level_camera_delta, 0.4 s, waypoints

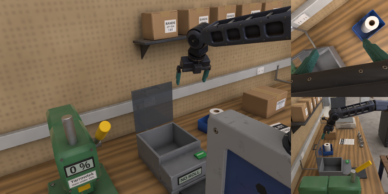R 180 303 913, -7 90 43, 99 2 13, 110. Camera 1508, -3 37 93, 100 8 0

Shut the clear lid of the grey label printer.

R405457465505469499500
